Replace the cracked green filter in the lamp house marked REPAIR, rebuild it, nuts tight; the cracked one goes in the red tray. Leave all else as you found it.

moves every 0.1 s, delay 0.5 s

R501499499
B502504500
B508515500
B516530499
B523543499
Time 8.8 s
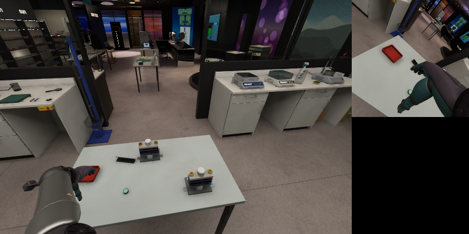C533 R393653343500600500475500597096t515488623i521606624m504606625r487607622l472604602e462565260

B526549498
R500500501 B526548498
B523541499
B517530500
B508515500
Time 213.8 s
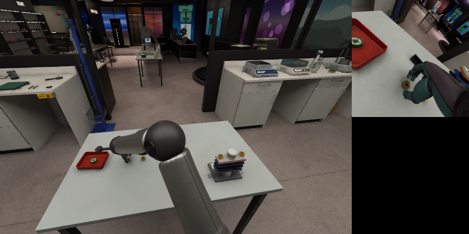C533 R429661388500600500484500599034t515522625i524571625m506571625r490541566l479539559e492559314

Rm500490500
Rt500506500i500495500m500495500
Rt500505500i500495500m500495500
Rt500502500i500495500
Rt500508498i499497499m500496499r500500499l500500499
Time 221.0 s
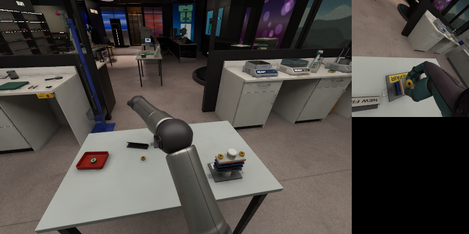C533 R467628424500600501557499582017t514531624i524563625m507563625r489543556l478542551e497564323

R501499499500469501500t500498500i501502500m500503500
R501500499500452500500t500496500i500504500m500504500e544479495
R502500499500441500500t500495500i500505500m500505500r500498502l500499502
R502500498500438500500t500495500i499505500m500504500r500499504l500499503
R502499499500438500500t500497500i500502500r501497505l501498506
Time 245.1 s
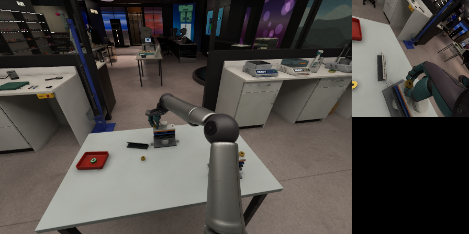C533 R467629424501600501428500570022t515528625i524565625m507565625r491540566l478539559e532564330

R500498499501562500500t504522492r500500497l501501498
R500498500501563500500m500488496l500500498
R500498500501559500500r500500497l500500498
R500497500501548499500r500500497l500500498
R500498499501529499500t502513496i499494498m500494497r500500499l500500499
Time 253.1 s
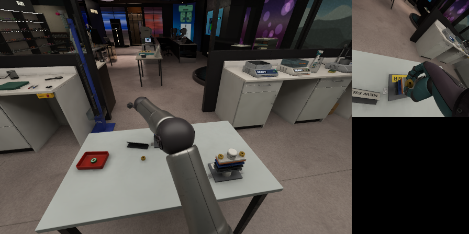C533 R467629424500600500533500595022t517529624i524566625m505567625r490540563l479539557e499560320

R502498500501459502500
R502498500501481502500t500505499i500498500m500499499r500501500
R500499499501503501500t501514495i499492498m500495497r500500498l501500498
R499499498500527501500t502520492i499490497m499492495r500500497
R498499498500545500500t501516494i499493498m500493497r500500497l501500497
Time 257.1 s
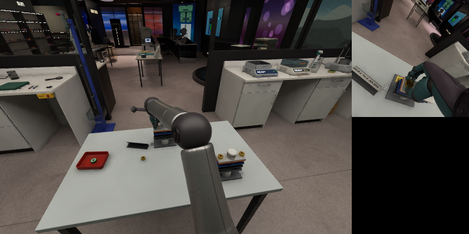C533 R467630424499600499517501599017t514532624i524564625m506564625r490540561l479539555e504557319

R502499499500454500500t500496500i499505500m500504500
R502499499500443500500i500504500
R503500499500439500500i500502500
R502499499500438500500e570508526
R502499500500438501500t502503500i500497500m500497500r500500505l500499505
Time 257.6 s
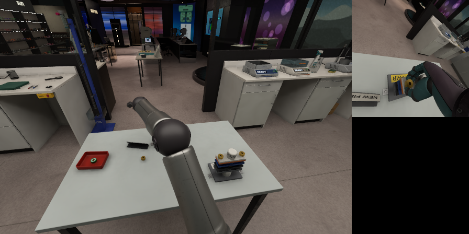C533 R467629424500600500538500592021t514529624i524566625m506566625r491540561l479539554e498560319

R502498500501447501500t502504500i500496500m500495500
R503498501501460502500l500500504
R502498500500482502500t500499500i500496500m500501500
R502499499500504501500t500503499i501500500m500498499
R500500498499528500500t500513497i500496499m500494498r500501498l500500498
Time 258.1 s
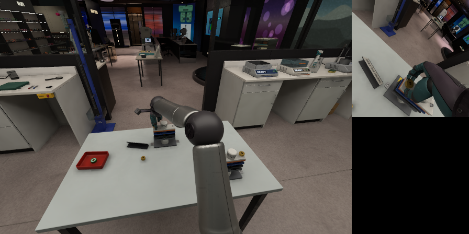C533 R467630424501600499453501588026t514527624i523568625m506568625r491540562l479539556e523559325

R500500497499546500500t502522493i499491497m500489496r500500497l501500497
R499500498500557500500t503524491i498488496m500488495
R499499499501561500500t504523492m499487495r500500497l501501497
R499498499501563500500i498488497r500500497
R499498500501563500500l500500498e438514492
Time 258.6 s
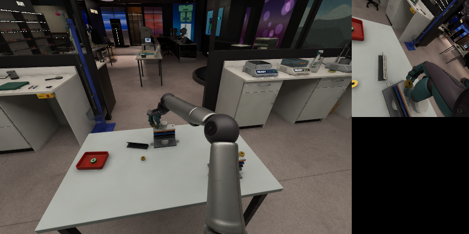C533 R467629424500600500431500573022t515529624i524566625m506565625r491540566l479539560e532564330

R499498500501554499500r499500497l500500498
R500498500501541499500t504520493i498491497m500490496
R500498499501518499500t502509498i499496499m500496499r500500499l500501500
R501498499501496500500t500499500i500501500m500501500r501500502l500500501
R501498499500473500500t500497500i500503500m500503500
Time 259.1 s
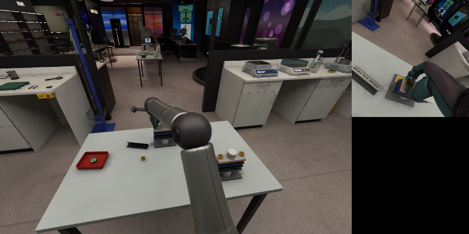C533 R467630424499600499508501600017t514532624i524564625m505563625r491540561l479540555e509556320

R502499499500455500500t500496500i500505500m500505500
R502499499500443500500
R503500499500439500500i500502500
R502500499500438500500t501498500l500500501
R502499500500438501500t502504500i500497500m501496500r499500505l500499505
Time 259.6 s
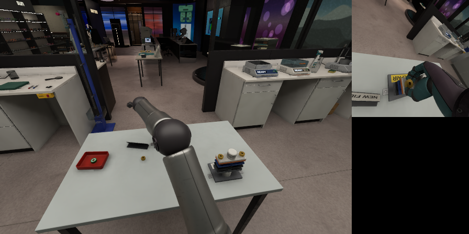C533 R467630424500600500543500590020t514530624i524565625m505565626r491540560l479540554e496561320

R502499500501447501500i500496500m501495500e558530533
R503498501501459502500i500496500m501495500
R502498500500482502500t500501500i500499500m501499500
R501499499500504501500t500511497i499496499m500496498r500501499l500500499
R500500498499528500500t501520493i498491497m500491496r500500497l501500497
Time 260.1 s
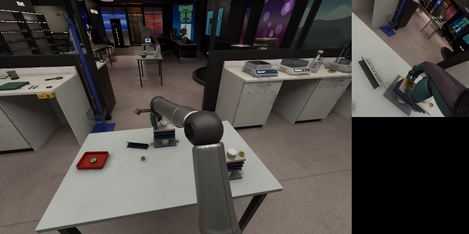C533 R467630424501600499462501592027t514526624i524569625m505569625r491540561l479540555e517557322

R499500497500546500500t502525491i498489496m499489495
R499500498500557500500t503520493i499490497m500491496r500500497l501501497
R499498499501562500500t504522492i499490497m499489496r500500497l501501497
R500498500501563500500r500500497
R500498500501563500500r500500497l500500498
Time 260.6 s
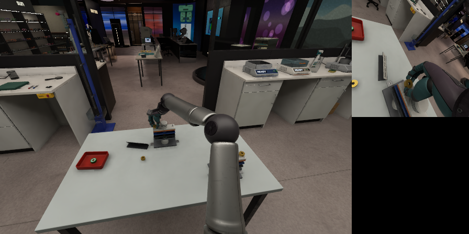C533 R467629424500600500435500576019t515531624i524565625m506564625r490540565l479539559e530562329

R500498500501554500500r500500497l500500498
R500498500501542499500
R500497499501525499500t505522492r500501497l500501498
R501498499501513499500
hold
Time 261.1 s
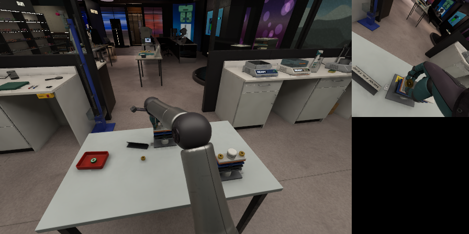C533 R467630424500600499508501600017t513532623i524564625m505564625r490540561l479540555e509556320

R501498499
R501498500500500500500r499501499l500501499
hold
hold
R501498499500492500500t504518494i498491498m500491496r500501500
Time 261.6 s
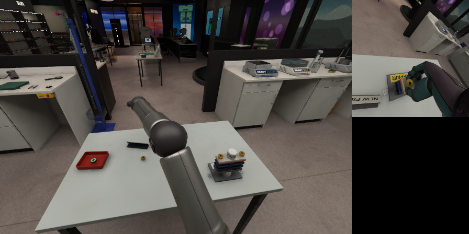C533 R467629424500600500553500585017t514532623i524564625m505564625r490541557l479541552e494563320

R501498499500482500500t501508498i499496499m500496499
R502498499500466500500t500499500i500501500m500501500r500499500
R502499499500453500500t499497500i500503500m500503500r500499500
R502499499500445501500t500496500i500504500m500504500e556484506
R502500499500442501500
R502499500500442501500i500501500
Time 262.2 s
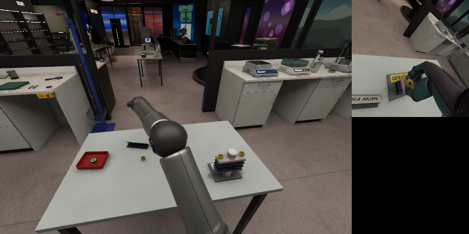C533 R467629424500600500546500589018t515532624i524565625m505564625r490542556l478542551e495561319

R502499500500443500500t500504500i500496500m501495500r500499510l501497509
R503498500501453501500m501496500
R503498500500466501500i500496500m501495500
R502499499500487501500t501503499i499499500m501499499l500500502
R500500499499507501500t501512496i499495498m500495497r500500498l500501498
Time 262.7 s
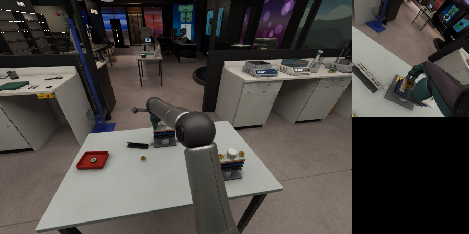C533 R467630424501600499472501596026t515527624i524568625m505568625r490541556l478542551e517556322

R499500498500528501500t502521493i498490497m500491496r500500497l501500497
R499500498500542500500t502523492i498489497m499489496l501500497
R499499498500551500500t503523492r500500497l501500497
R500499499500555500500i498489497m499489496r500500497e441492479
R500498499501556500500l500500498
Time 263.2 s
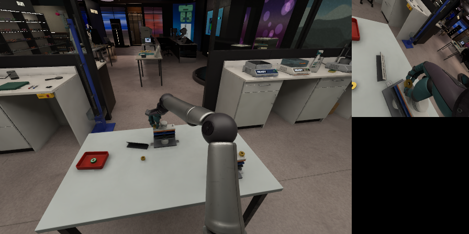C533 R467629424501600500434500575021t515529624i524565625m506564625r490540566l479539560e530562329

R500498500501554500500t505522492r500500497l500500498
R500498499501545499500
R500498499501533499500t503517495i499492498m500491497
R500498499501512499500t501506498i500497499m500497499r500500501
R501499499500493500500t500499500i500501500m500501500l500500501
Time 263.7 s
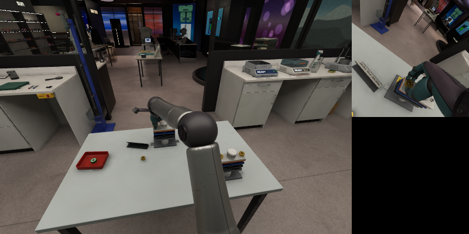C533 R467630424500600499492501600017t513532623i523564625m505564625r490540561l479539555e513556321

R502499499500472500500t500497500i500503500m500503500
R502499499500458500500t500496500i500504500m500504500
R502500499500449500500
R502500499500446500500
R502499500500445500500t500498500r500500502l500500502
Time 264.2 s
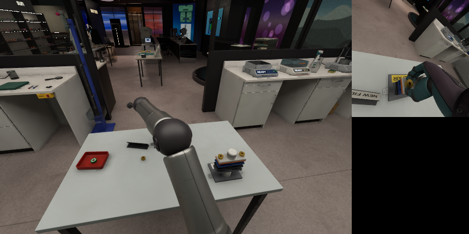C533 R467630424500600500540500592018t513531624i524564625m505564625r490540560l479539554e497560319

R502499500500447501500t502503501i500495500m501495500r500500506l500500505
R502499500500456501500i500496500
R503499500500468502500i500495500m501495500e536522523
R502499499500488501500t501503499i500499499m500498499
R501499499500508501500t500511497i499495499m500495498r500501498l500500499
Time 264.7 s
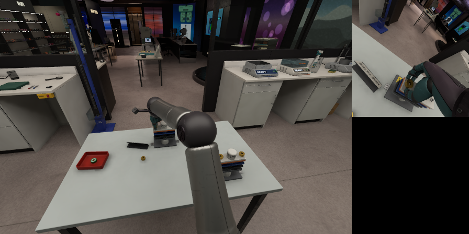C533 R467630424501600500469501595027t513527624i524568625m505568625r490540561l479539555e517556322

R500500498500528500500t501517494i498492497m500492496r500500497l501500497
R500499498500543500500
R500499499500551500500t502516495i499491498m500491497r500500497
R500498499500554500500t502518494i499490497m500490496r500500497l501500498
R500498499501555500500t503520493i499489497m500488496l500500498
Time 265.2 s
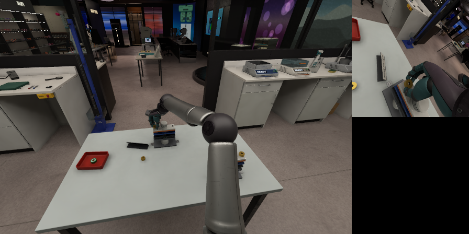C533 R467630424500600500436500576020t516530624i524565625m506564625r490540566l478539559e529562328

R500498499501554500500t504523492i498488496m499487495r500500497l500500498
R500498499501545499500l500500498
R500498499501533499500t503517494i498492497m499490496
R501498499500512499500t501506498i499497499m501497499r500500501l501500500e491508504
R501498499500493500500t500499500i500501500m501501500l500500501
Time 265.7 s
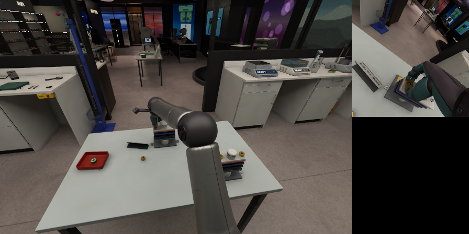C533 R467630424500600499492501600018t514531624i524563625m506564625r490540562l479539556e513556321

R502498499500472500500t500497500i500503500m501503500
R502498499500457500500t500496500i500504500m500504500l500500501
R502500499500449500500
R502500499500446500500
R502500500500445500500t500498500m500501500r500500502l500500502
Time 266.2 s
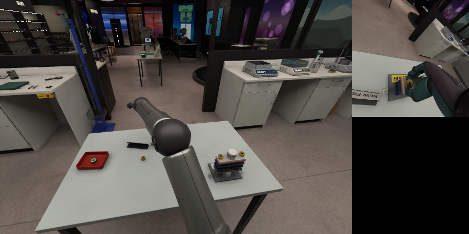C533 R467630424500600500538500592019t514530624i524564625m506565625r491540560l479539554e498560319

R502499500500447501500t501504500i500496500m500495500r499500505l500500505
R502498500500455501500
R502498500500468502500t501503500
R501499499500488501500t500503501i500497501m500501500
R501499499500508501500t501507498i499497499m500496498r500500499l500500499
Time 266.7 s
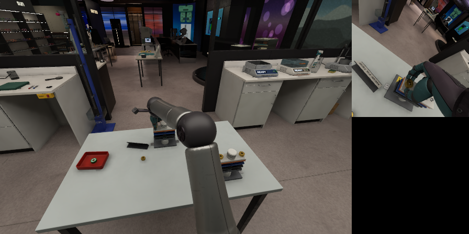C533 R467630424501600499469501595027t514526624i524568625m506568625r491540561l479539555e517556322

R500500498500528500500t501517495i498492498m500491497r500500497l500500497
R500500498500543500500i498492497m500490496l501500497e458481476
R499499498500551500500t502516495i498491497m499490497r500500497
R500499499501554500500t503518494i498490497m499489496r500500497l501501498
R500498499501555500500t504520493i498489496m499488495l501501498
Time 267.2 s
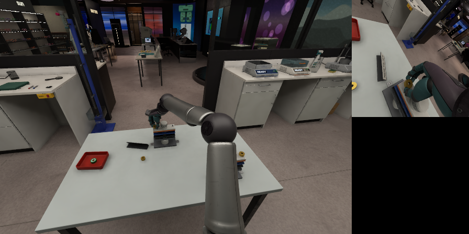C533 R467630424500600500434500575021t515529624i524565626m506565626r490540566l479539560e529562329

R500498499501554500500t504523492i498488496m500487495r500500497l500500498
R500498499501545500500r500501497l500500498
R500498499501534499500l500500498
R500498499501520499500r500501497l500501498
hold
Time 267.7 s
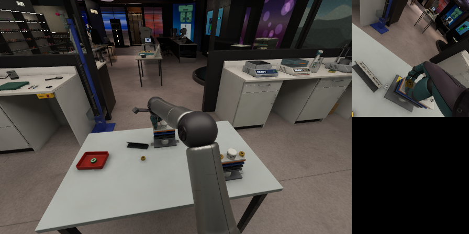C533 R467630424500600499492501600017t514531624i523564625m506564625r490540561l479540556e513556320

R501498499500503500500t505521493i499489497r500501498l500501498
Rt506520493i499490497m499488495
Rt506519493r500502499l500501499
Rt506517494i498492497m499489495
Rt505516495m500490496
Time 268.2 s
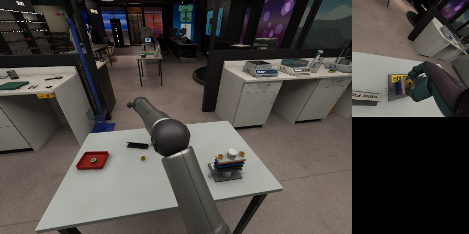C533 R467630424500600501545499589017t512532624i523563625m506564625r490541557l478541553e495561319

Rt505515495
R501498499t505517494
Rt505519494i498491497m500489496
Rt505520493i498490497m499488495
Rt506522492i498489497m499487495
hold
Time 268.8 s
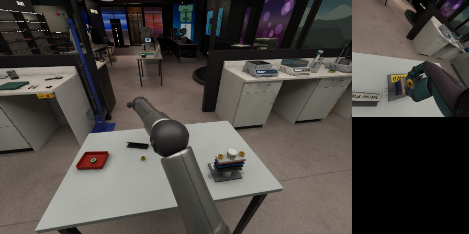C533 R467630424500600500546500589017t513531624i524563625m506564625r490543556l478542551e495561319

hold
R502498499500493500500t503511497i499494498m500494498
R502498499500485500500t499500500i500500499m501500500
R502498499500472500500t500498500i500502500m500502500
R502498499500461500500t499496500i500504500m500504500
R502499499500454500500i500504500m500504500
R503499499500451500500
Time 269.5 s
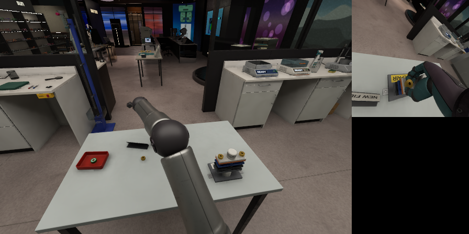C533 R467629424500600500544500590017t514531624i524563625m505564625r490543556l478542551e495561319

R502500500500451501500t500498500m500502500r500498502l500499501
R503500500500452501500t502504500i499496500m501494499r500497510l501497509e558512525
R502499500500460501500r500498510
R503498500500471501500
R502498499500489501500t500499500i500501500m500499500l500500502
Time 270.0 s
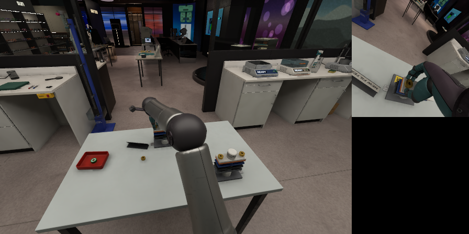C533 R467629424501600500498500600026t514527624i524568625m506568626r490543556l478542551e505556318

R501499499500506501500t500509498i500496499m499496498r500500499l500501499
R500499498500523500500t501518494i499491497m499492496r500500497l501500497
R500500498500534500500t503524492i498488497m499488495
R499499499500541500500i498489497r500500497l501500497
R500499499500544500500t505522492i498489496m500488495r500500497
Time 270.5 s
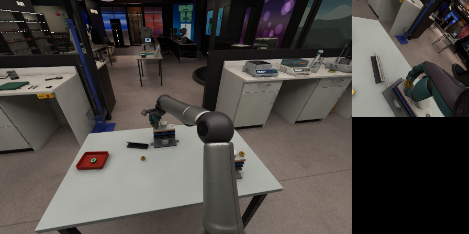C533 R467629424500600500442500582021t515529624i524566625m507565625r490540566l479539560e526559326

R500498499500545500500l501500497
R500498499501543500500r500500497l500500498
R499498499501536500500t508522492i498488497m499489496l500500498
R499498499501527499500r500501497l500500498
R499498499500516499500
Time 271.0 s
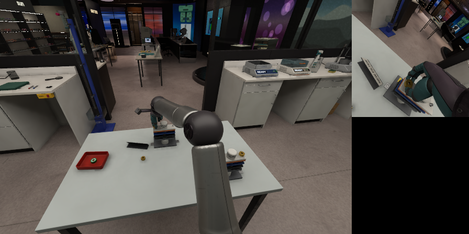C533 R467629424500600499484501599018t512532623i524564625m506564625r490540562l479539556e512556320

R500498500500508500500t511522492m500490496r500501498l500501498
Rt511520493i498490496m500491496r499501498
Rt512519494i498491497m500492497
Rt512517494m500493497r499501499l500501499
R499499499500499500500t509513496i498494498m500495498
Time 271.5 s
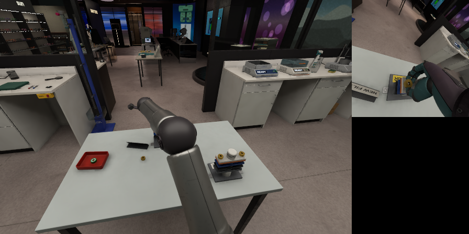C533 R467629424500600500530500595016t510532623i524564625m506562625r490540559l479539553e499558318

R499499499500494500500t503505499i499498499m500498499
R499499499500487500500t499499500i500501500m500501500r500499500l500499501
R500499500500475500500t499497500i500503500m500503500
R500499499500465500500t500495500i500504500m500505500
R502500499500459500500e546493510
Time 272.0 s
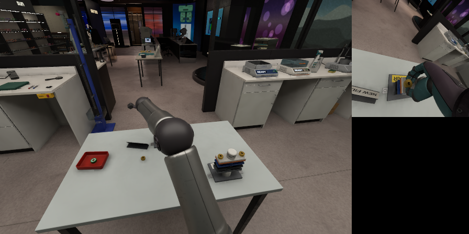C533 R467629424500600500534500594017t511531623i524564625m506562625r490542556l478541551e497559318

R503499499500457500500i500501500
R503499500500456501500t501498500r500500502l501500502
R502498500500457501500t505504501i500497501m501496501r500499509l501499508
R502498500500464501500i500497501
R503498500501474501500i500496500m500496500
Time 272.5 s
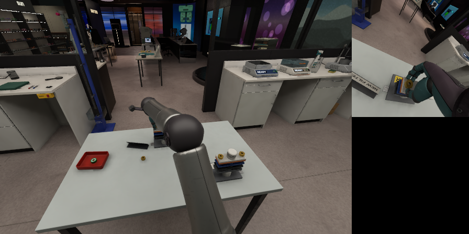C533 R467629424500600500504500600025t510528624i524568625m506567625r490541557l478540552e504557318

R502499499500491501500t501502499i500498499
R501500499500507501500t501509497i499495498m500495497r500501499l500501498
R500500498500523500500t501515495i499492498m500493497r500500497l501500497
R500499498500534500500t501517495i499491498m500492497
R500499499500541500500r500500497l501501497
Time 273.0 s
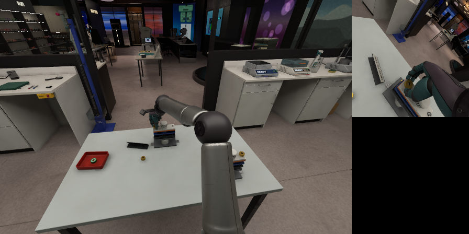C533 R467629424500600500444500583022t515529625i524566626m507565626r490540565l479539560e526560326

R500499499500544500500t505518494i498491497m499489496r500500497l501501497
R500498499500545500500t507521493i498490496m499489495
R499498499501544500500t508521492i497489496r500501497l500500498
R500498499501537499500t509521492m500489495l500500498
R501498499501527499500t509521492r500501497l500500498
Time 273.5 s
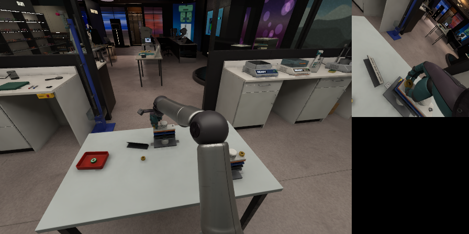C533 R467629424500600500465500594018t512531623i524564625m507565625r490540563l479539557e521557323

R501498499500516499500
Rt510521493r500501498l500501498
hold
hold
Rt508516495i499491497m499493497r500501499
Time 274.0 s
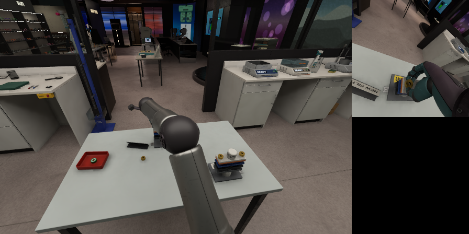C533 R467630424500600500528500596017t510532623i524563625m506565625r490541558l479540553e499558318

Rt503506499i500497499m500498499r499500500
Rt500499500i500501500m500501500r500499500l500500501
Rt500497500i499503500m501503500r500499501
Rt500495500i499505500m500505500
hold
Ri500502500
Ri500499500
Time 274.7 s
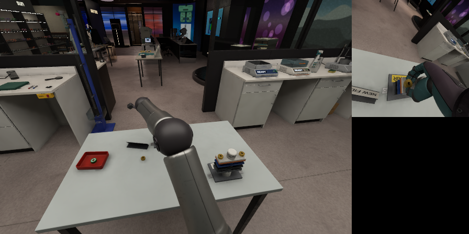C533 R467629424500600500535500594018t511531623i524565625m506563624r490542556l478541551e497559318

R502498500
R502494500t501499500i500499500r500500501l501499500
R501489498500499500500t502497500i500502500m500502500r500500503l500500502
R498481491500496500500t503497501r500499503l501498505
R493477481500492500500t503497501m500502501
R486481467500486501500r500499505l500500502
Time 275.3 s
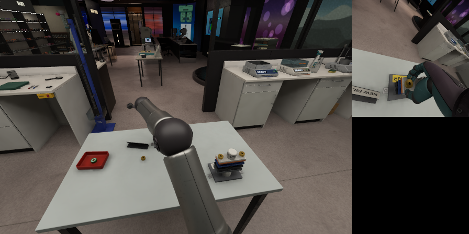C533 R467629424500600500535500594028t511526623i523569625m506569625r490541557l478541552e497559318

R480490456500481501500i501501500l500500502
R477497449500478500500t501500500r500500504
R476501447500477500500
R476510448500478500500r500500502l500500502
R478522451500479500500
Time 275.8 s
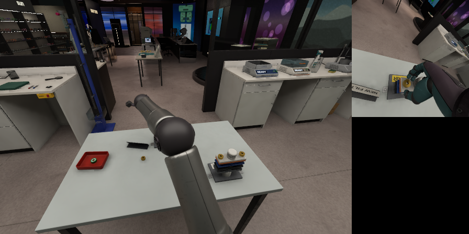C533 R465623421500600500529500596033t514523624i523570625m506571625r490540561l479539556e499555313

R483540462500484500500
R490553476500489500500e496503504
R496562488l501500500
R499562495
R501551498
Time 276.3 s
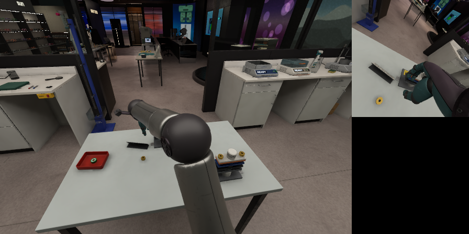C533 R455624400500600500498500600034t515522624i524571625m506571625r490540566l478539559e505545300

R501537499
R501521499
hold
hold
hold
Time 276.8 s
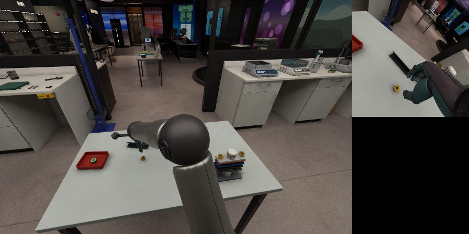C533 R451647391500600500485500599034t515522624i524571625m506571625r490540566l479539559e500548304

R501506499
R500513499
R500519498
R500519499
R501516499
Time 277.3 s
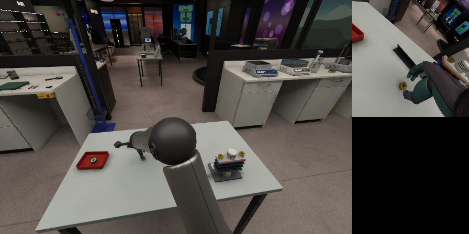C533 R451655391500600500485500599034t515522624i524571625m506571625r490540566l479539559e497550305

R501511499
R501506499
hold
hold
Rt500505500i500495500m500495500
